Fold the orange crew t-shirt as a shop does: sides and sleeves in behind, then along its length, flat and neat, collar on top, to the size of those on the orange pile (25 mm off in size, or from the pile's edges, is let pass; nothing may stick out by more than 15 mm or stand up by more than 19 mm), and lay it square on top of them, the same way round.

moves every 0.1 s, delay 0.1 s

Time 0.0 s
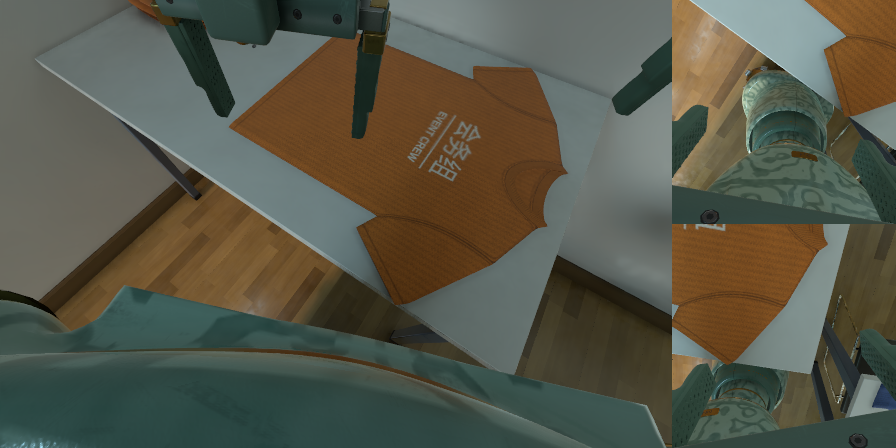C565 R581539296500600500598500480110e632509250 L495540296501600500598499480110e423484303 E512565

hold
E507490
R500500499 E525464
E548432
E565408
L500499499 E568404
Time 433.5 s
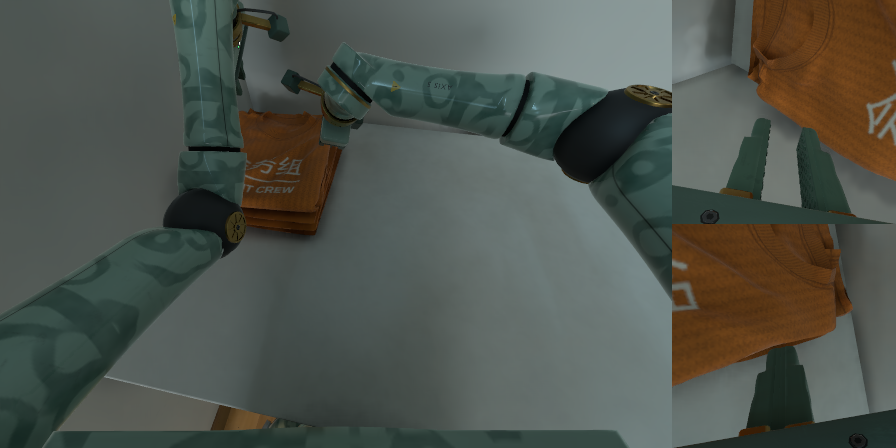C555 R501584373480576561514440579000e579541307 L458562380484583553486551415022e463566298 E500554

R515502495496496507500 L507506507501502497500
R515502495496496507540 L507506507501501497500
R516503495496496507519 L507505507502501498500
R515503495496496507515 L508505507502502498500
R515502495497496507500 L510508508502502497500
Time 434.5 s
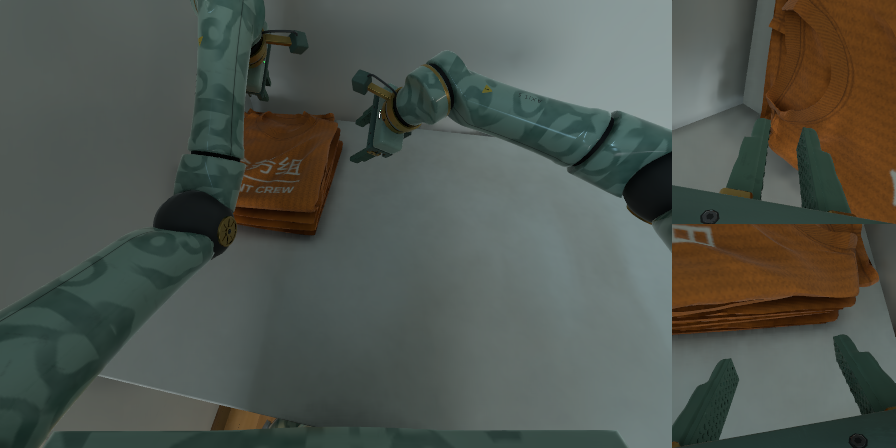C555 R516588369453575546516456588073e600551298 L468571390497580560486559420022e459568298 E500554

R511511496496497508500 L514511511503502497500
R511511496496498507509 L514511511503502497500
R511511497496498507500 L513510512504503496500
R510511497496497508509 L513511512504503496500
R510511497496497508500 L513511512504503496500
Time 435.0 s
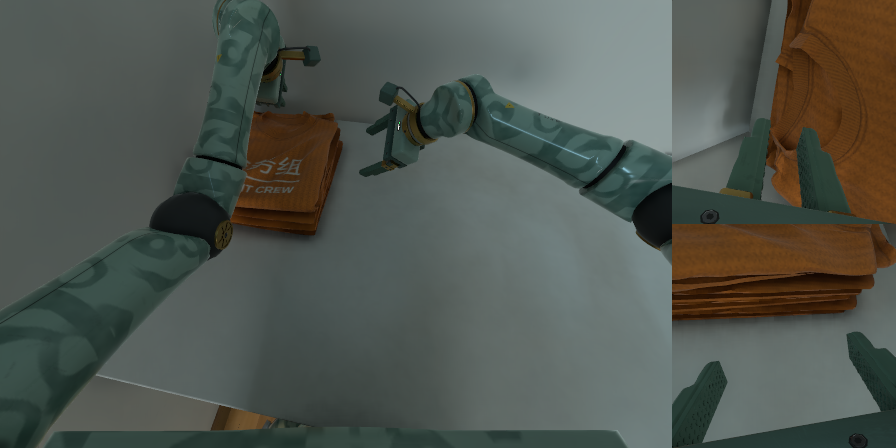C555 R522594368441571538517465592101e605557294 L475577397504577564487564424022e458568298 E500554

R510510496496497508509 L514510511504502496500
R511510496496497507500 L514510511504502496500
R510510497497498507500 L513510510503503496500
R507506498498499505500 L508506507
R502502499
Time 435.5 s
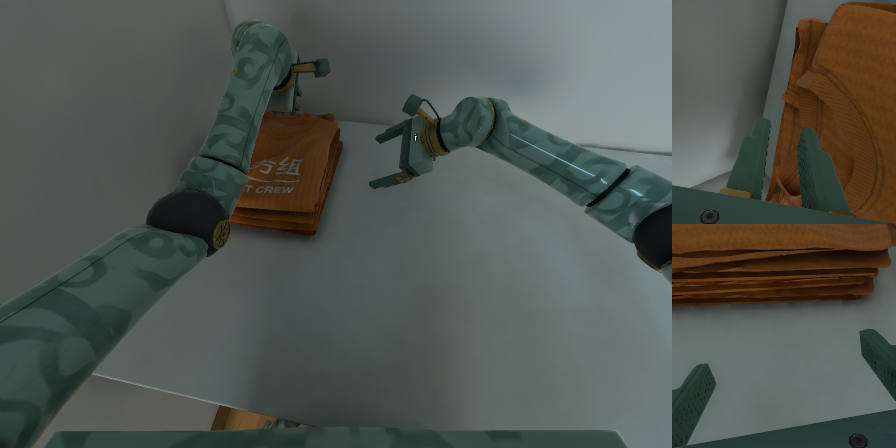C555 R527600367430565530517473595110e607563290 L481583403512573568488569429022e458567299 E500554

hold
hold
L502504501501500500494
L503508504502500500489
L504509505502500500500
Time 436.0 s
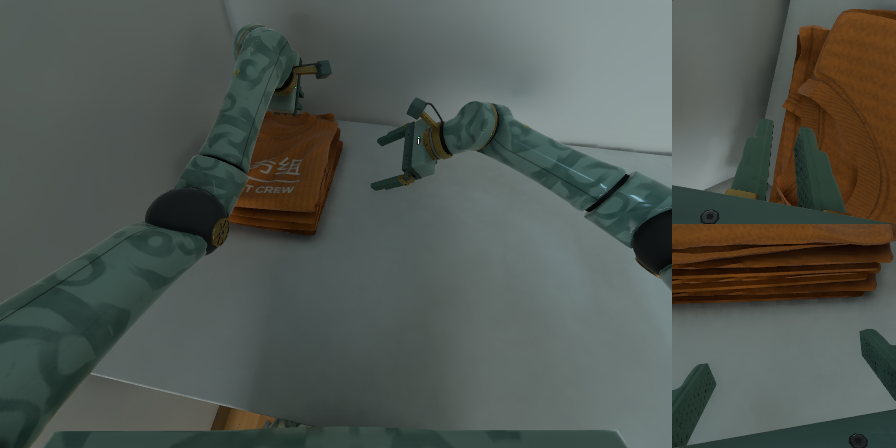C555 R527600367429564530517474595110e607563290 L482584404512572569488570429011e458567299 E500554

L504508505502500499497
L504508504502500499500
L503509504503500500494
L504509505503500500500
L504509504
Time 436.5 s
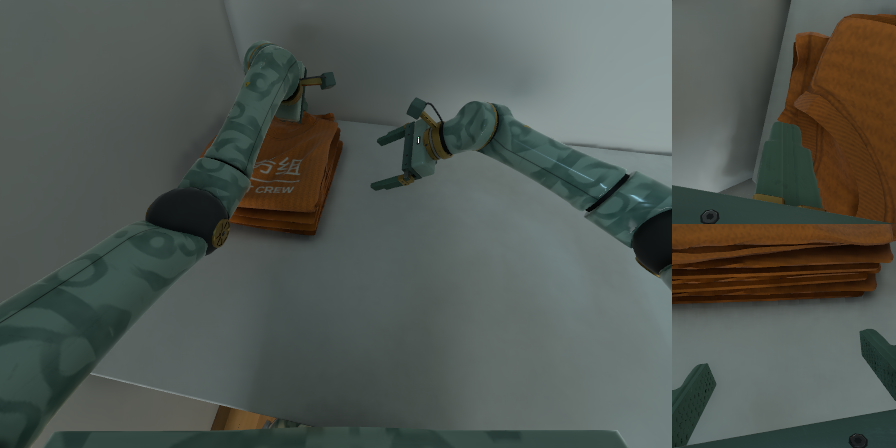C555 R527600366429564530517474595110e607563290 L484589407512569572488573432000e458567299 E500554

L503507503501500499500
L501507502
L500507501501500500500
L500506501
L501507501
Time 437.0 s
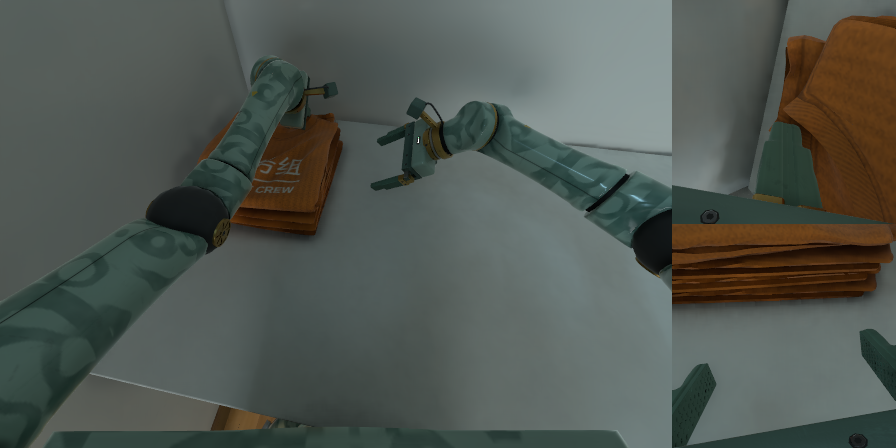C555 R527600366429564530517474595110e607563290 L485594408512568573489574433000e458566299 E500554

L501506501501500500500
L500507500
L499507501
L500507501
L501506501
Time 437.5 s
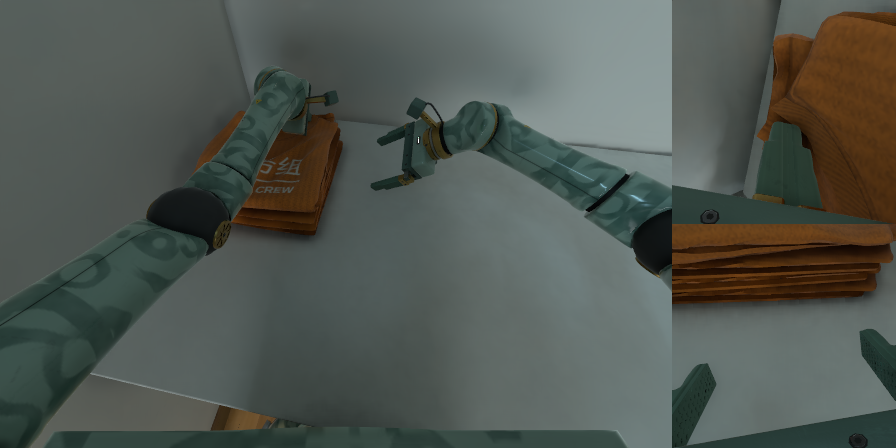C555 R527600366429564530517474595110e607563290 L485598409512567573489574434000e458566299 E500554

L501504500
hold
hold
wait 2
L499492498
L498483497
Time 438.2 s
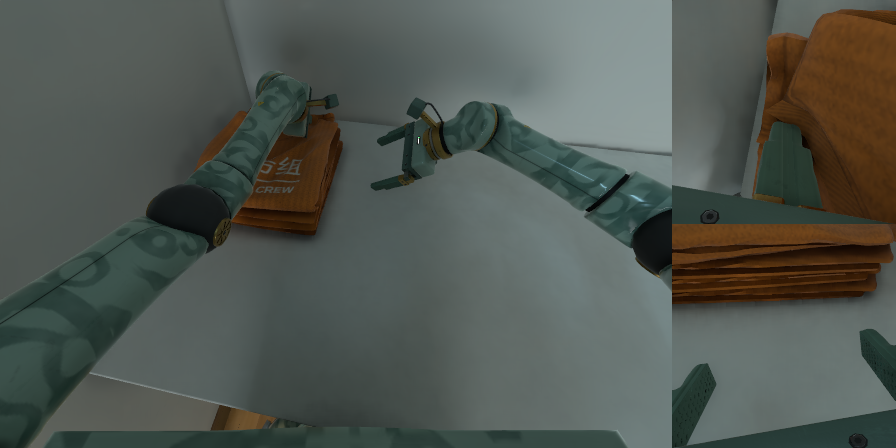C555 R527600367429564530517474595110e607563290 L485599410512567573489574434000e458566299 E500554

L498477497499500499500
L496477497499499500500
L488483496498496501500
L478492495497492502500
L472496494497490503500
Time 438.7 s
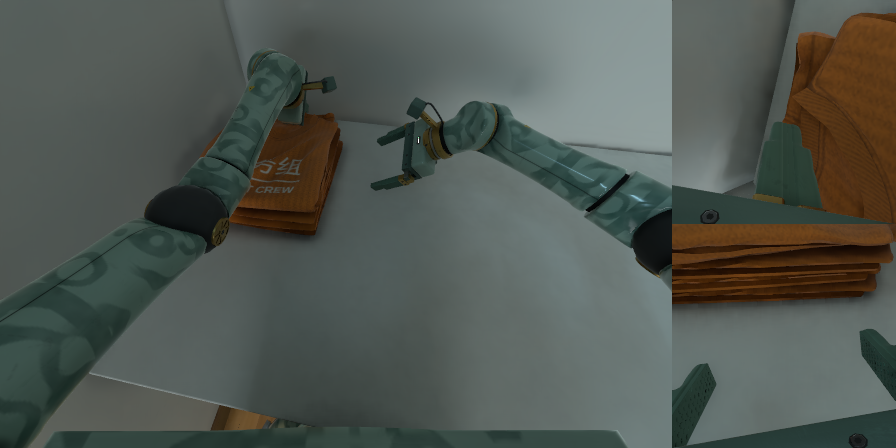C555 R527600367429564530517474595110e607563290 L481589408509569572491573432000e457566299 E500554

L471497494497490503500
L471497494498490503500
L472497494498490503500
L472496494497490504500
L472496494497490504500
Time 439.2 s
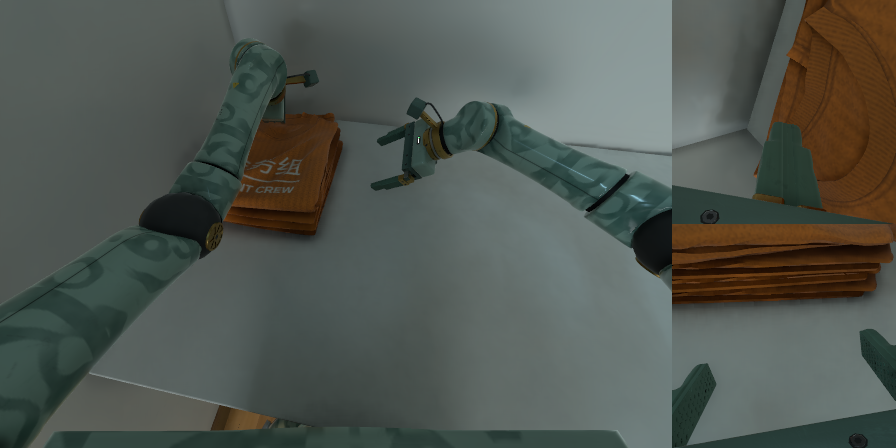C555 R527600366429564530517474595110e607563290 L467588405493572569500569428000e454568299 E500554

L472495494497490504500
L472496494497490503500
L472496494497489503500
L474497494497490503500
L484497496498494502500
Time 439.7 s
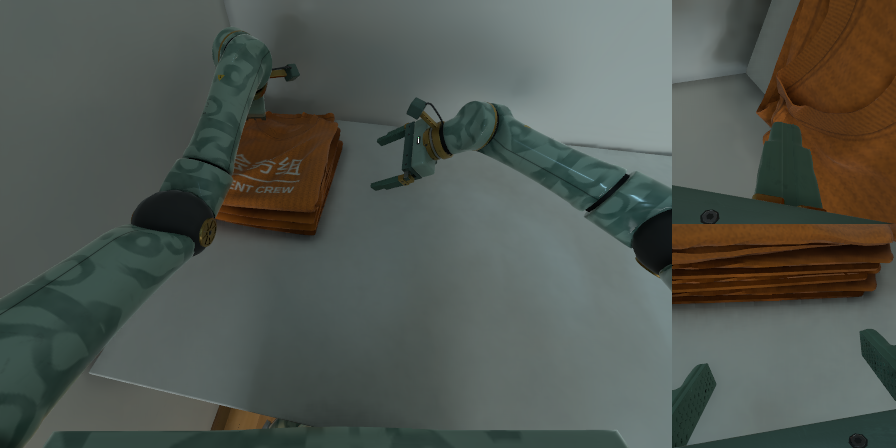C555 R527600366429564530517474595110e607563290 L452586402477575562510565425000e452567300 E500554

L494498498
L499499499
hold
L500500499
L500504500
L499509500
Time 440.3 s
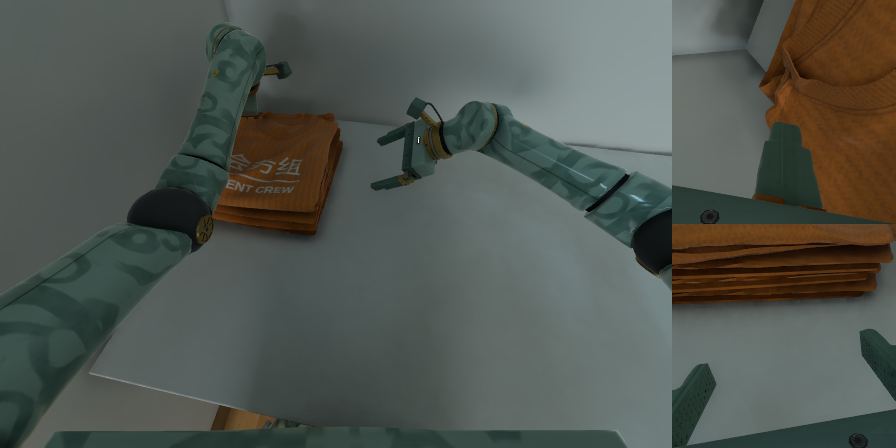C555 R527600366429564530517474595110e607563290 L449586401474575560511564424000e452567300 E500554

L499511500
L499511500
L499511501
L498511501500500501500
L499510501
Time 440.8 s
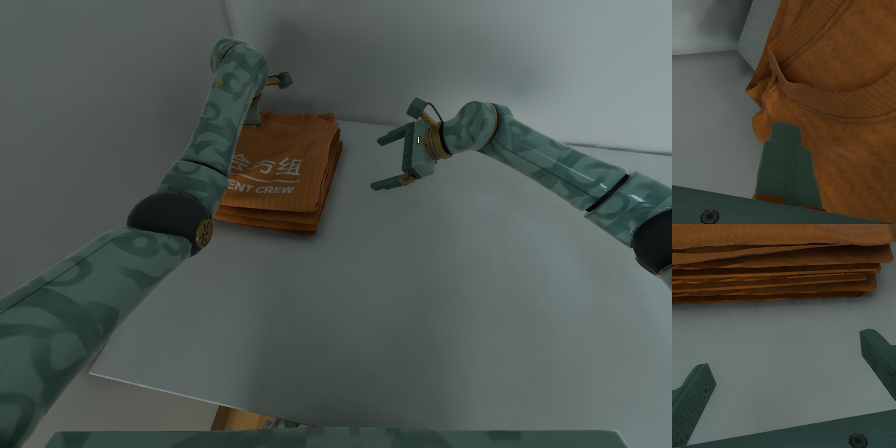C555 R527600367429564530517474595110e607563290 L449592402474576560511564424000e451569299 E500554

L499510500
L499511500
L499510500
L500506500
L500502500
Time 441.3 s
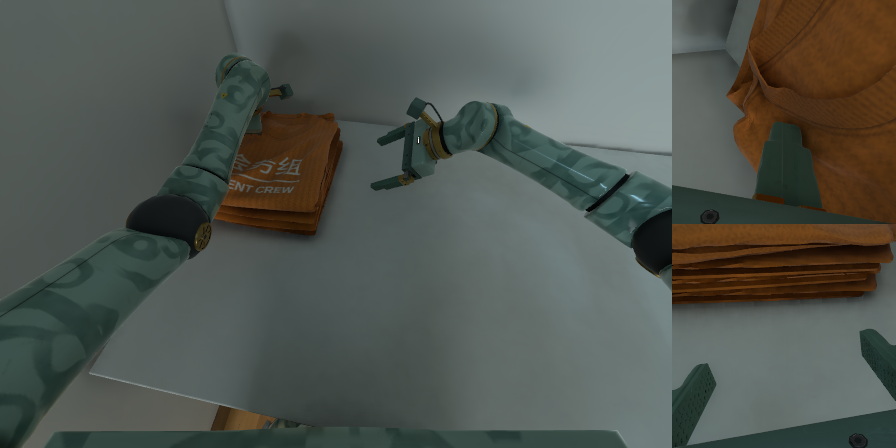C555 R527600366429564530517474595110e607563290 L448598402473575560511564424000e450570299 E500554

L500500502
L500499503
L501499504
L501499504
L501499505
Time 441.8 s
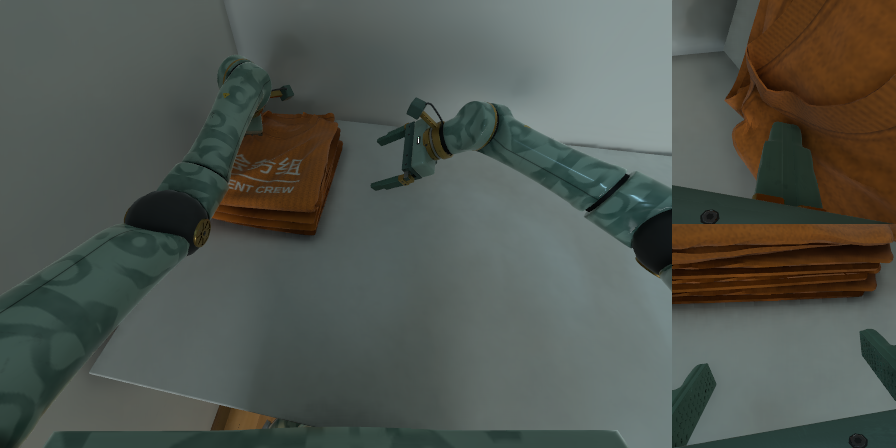C555 R527600367429564530517474595110e607563290 L449598404473575560511564424000e451567300 E500554

L500499505
L500499504
L500499503
L501499502
hold
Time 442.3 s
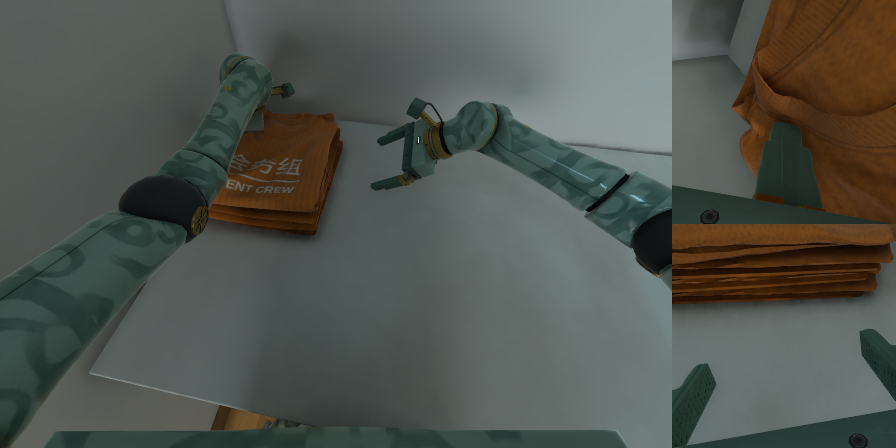C555 R527600367429564530517474595110e607563290 L449598406473575560511564424000e451563302 E500554

L500499500
hold
hold
L500501499
L500502499501500500500
L500503500
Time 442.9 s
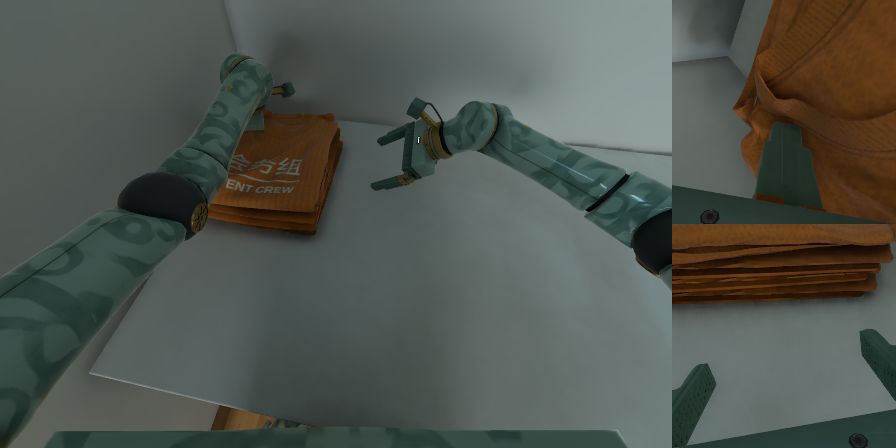C555 R527600367429564530517474595110e607563290 L449598406473575561511565425000e451563302 E500554

L500503500501500500500
hold
hold
L500501501
L500501503501500500500
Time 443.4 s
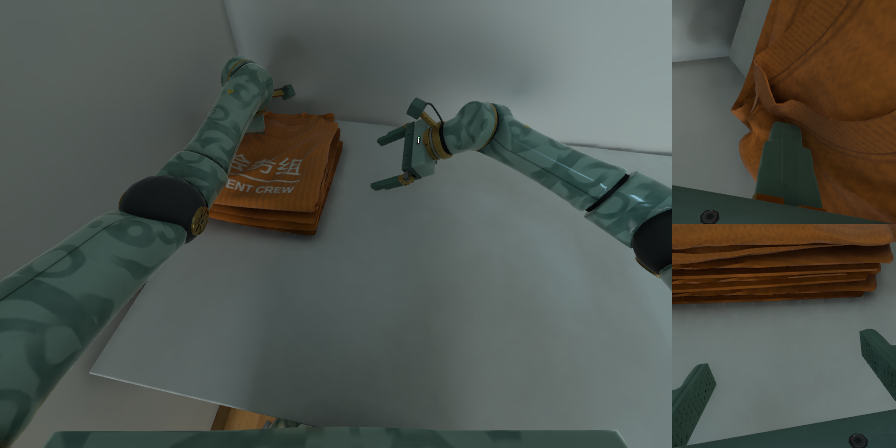C555 R527600367429564530517474595110e607563290 L449599407473574561511565425000e451563302 E500554

L501501504
L500501505
L500501505
L501501505501500500500
L501501505
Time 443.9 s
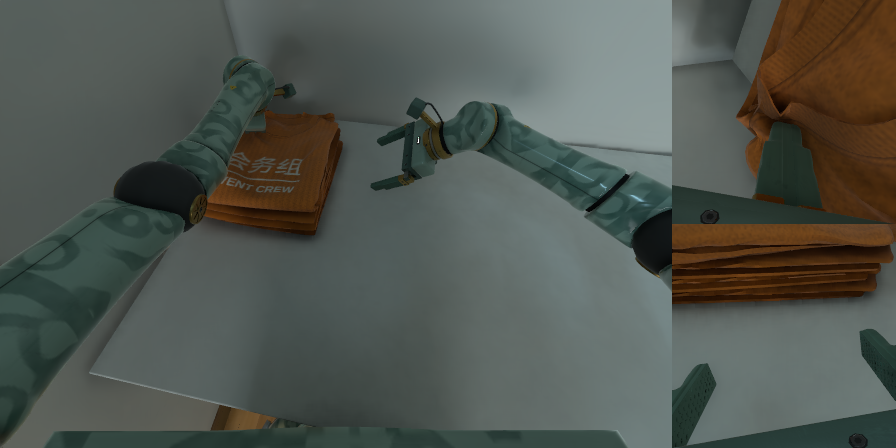C555 R527600367429564530517474595110e607563290 L449599409473574562511567426000e452558303 E500554

L500501505
hold
hold
hold
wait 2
L500492499
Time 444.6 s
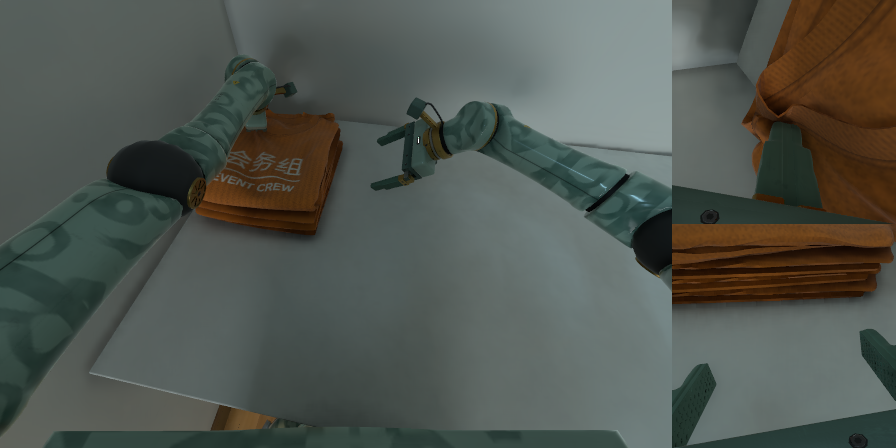C555 R527600367429564530517474595110e607563290 L449599410473573563511567426000e453553305 E500554

L500483498
L500478498
L501478498501500500500
L505486501502503499500
L510495504504507498500
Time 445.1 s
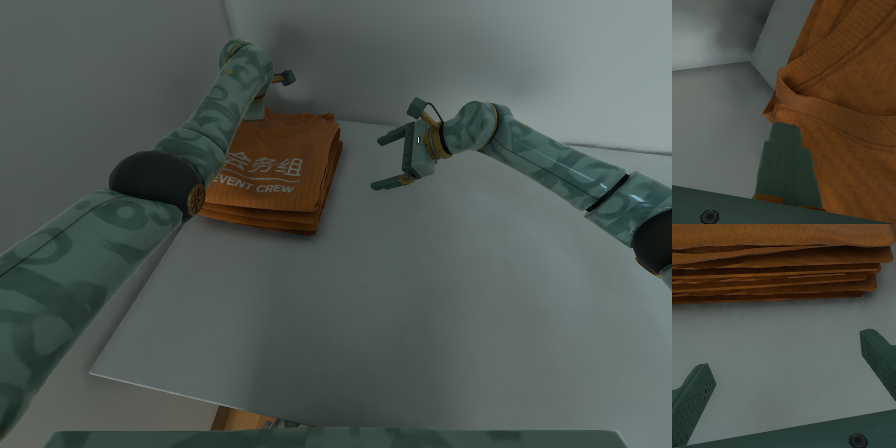C555 R527600367429564530517474595110e607563290 L450591410474573563511567427000e452557304 E500554

L514500506505509497500
L515500506505510497500
L515499506505510497500
L514500505505509498500
L509504503
